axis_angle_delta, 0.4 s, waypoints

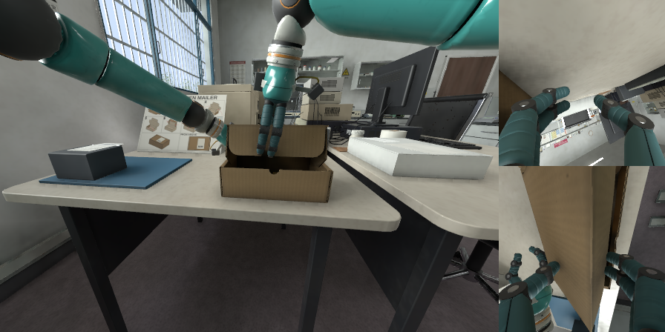R 566 16 124, 23 16 -96, -97 0 -23, 67, tips 0 -42 146, 12 43 147, -12 41 147. L 745 56 52, 41 -73 -55, 91 25 34, 35, tips 0 26 145, 12 -26 147, -12 -25 146. Base. Head 7 18. Camera 186 11 188, 94 11 -31, 12 -99 0

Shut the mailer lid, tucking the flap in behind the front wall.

right position: -0.2 0.0 -1.9; rotation: 0.07 1.00 0.00 5.1; gripper: 5.2; thumb: 0.0 0.5 -0.1; index: 0.0 -0.4 -0.1; middle: 0.0 -0.4 0.0
left position: 0.0 0.0 0.0; thumb: 0.0 0.1 0.0; index: 0.0 0.1 0.0; middle: 0.0 0.0 0.0
base: 0.0 0.0 0.0
head: 0.0 -0.1
